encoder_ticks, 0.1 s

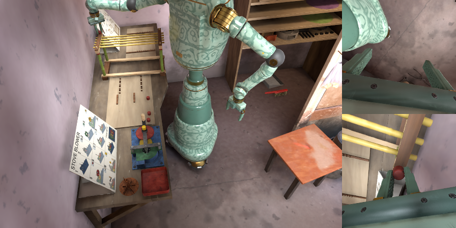R joints 32 57 5 49 84 -120 98, 359 -693 1094, 0 -1 -100, 100 -7 0, 23. L joints -44 54 -38 99 6 -34 70, -22 360 797, 6 -4 -100, 8 100 -4, 110. Torso joints 535. Base. Camera 952 1034 2020, -39 -56 -73, -79 61 -4
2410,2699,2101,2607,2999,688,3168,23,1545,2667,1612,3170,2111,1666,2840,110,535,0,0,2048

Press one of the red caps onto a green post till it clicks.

2419,2700,2098,2603,3000,681,3170,0,1545,2667,1612,3169,2112,1666,2839,110,536,0,0,2048
